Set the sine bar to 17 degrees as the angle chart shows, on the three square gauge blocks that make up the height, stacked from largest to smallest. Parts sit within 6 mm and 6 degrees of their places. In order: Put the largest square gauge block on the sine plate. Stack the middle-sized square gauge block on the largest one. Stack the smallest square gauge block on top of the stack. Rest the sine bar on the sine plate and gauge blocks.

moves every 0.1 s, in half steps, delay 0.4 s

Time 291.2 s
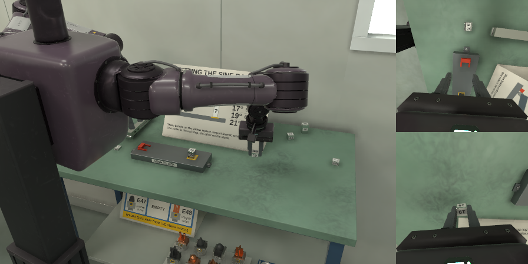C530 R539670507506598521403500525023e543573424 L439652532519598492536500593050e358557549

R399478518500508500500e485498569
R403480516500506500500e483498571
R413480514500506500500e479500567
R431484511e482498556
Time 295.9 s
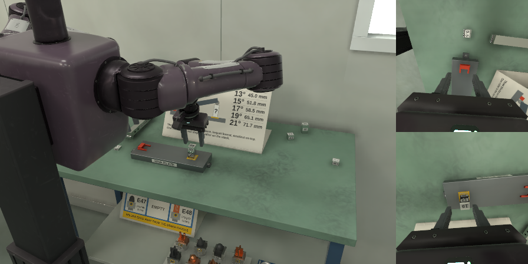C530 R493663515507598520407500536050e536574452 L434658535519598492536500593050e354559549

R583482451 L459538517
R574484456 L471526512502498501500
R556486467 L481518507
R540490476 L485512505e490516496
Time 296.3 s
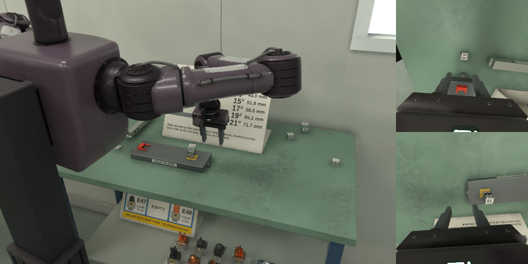C530 R513656503507598520407500536050e542569427 L420672541520598493534500594050e341568546

R527494484 L489508504e490516496
R518496489 L493504502e493510499
R509496492 L496502502
R505498494
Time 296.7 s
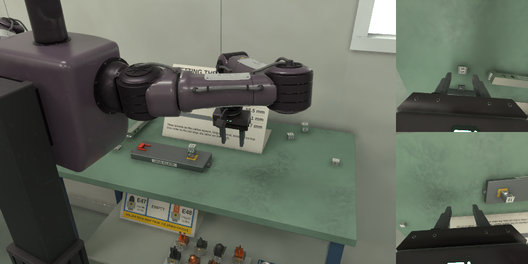C530 R526653496507598520407500536050e542570413 L415677544519598494534500594050e337571544

R503498497
R500498497
hold
hold
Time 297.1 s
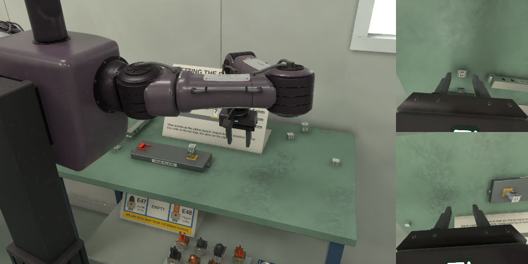C530 R529653494507598520407500536050e542570411 L414678544519598494533500594050e336572544

L501510498
L504524498500498497460
L505530497498498499460
L504526495500500500460
L503514497500502500460
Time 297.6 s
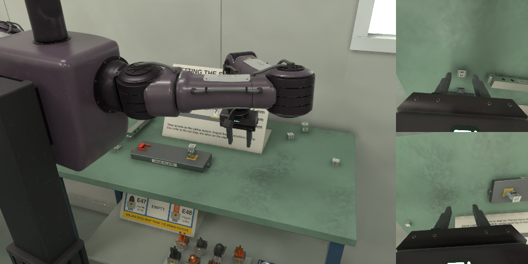C530 R530652494508598520407500536050e542570410 L414678544519598494533500594050e337573544

L498504499500500500469
hold
hold
hold
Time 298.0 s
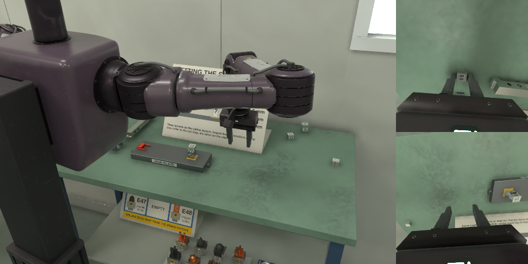C530 R530652494508598520407500536050e542570411 L416684544520598493533500594024e339575545

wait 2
L498486499
L501470498
L518454492
R500498497 L540446482
L566450473500502500500e557478520
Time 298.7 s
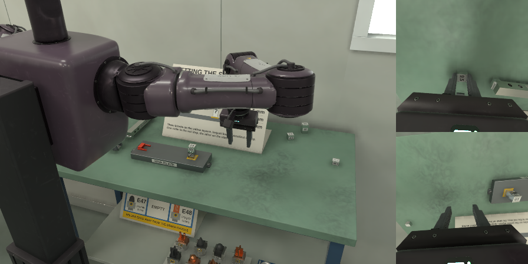C530 R530653494507598520407500536050e542570411 L415684544520598493533500594023e338575545

L586460466
L594468463
L595474461500502500500
L595474461
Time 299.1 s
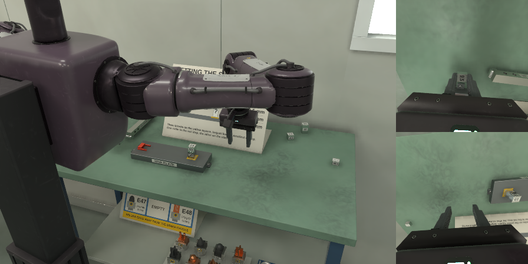C530 R530652494508598520407500536050e542570410 L422674542520598493533500594023e344571547

L594474463e602492505
L592474462e600488498
L594474463500502497500
L594474463
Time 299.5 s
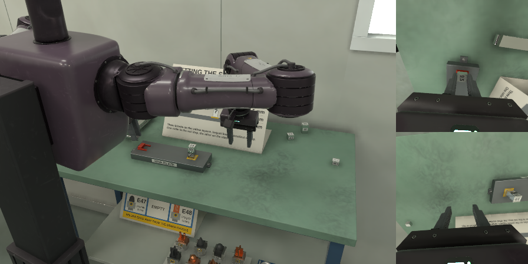C530 R530653494507598519407500536050e542570410 L443667534519598493534500594023e365570551

L593474464
L586476466
L576478468500502500500e582490468
L559482475
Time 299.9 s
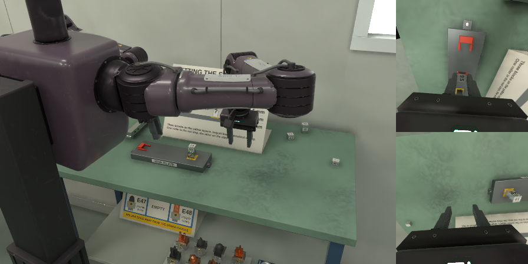C530 R530653494507598520407500536050e542570410 L464662525520598492535500594023e386569550

L541486483501500498500
L525490490
L515494492
L510494495
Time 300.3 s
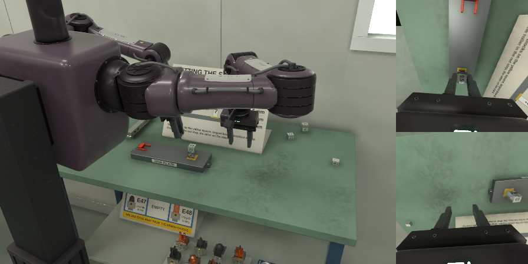C530 R530653494507598520407500536050e542570410 L483657518519598492536500593023e403567544

L505496497
L503496497
L500498497
hold
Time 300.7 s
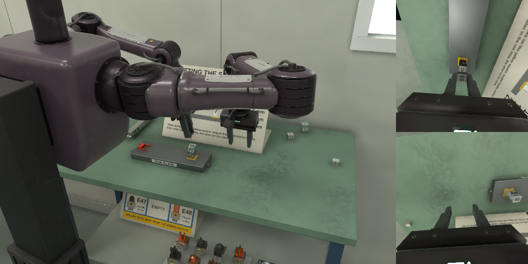C530 R530652494507598520407500536050e542570411 L489656516520598492536500593023e407567541

hold
hold
hold
hold
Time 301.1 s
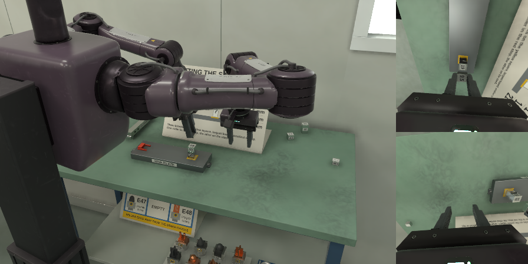C530 R530653494507598520407500536050e542570410 L490655516520598493536500593023e408567541

L496498499
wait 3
L497508500
L496520502
L496530502
L496536499
L496530499
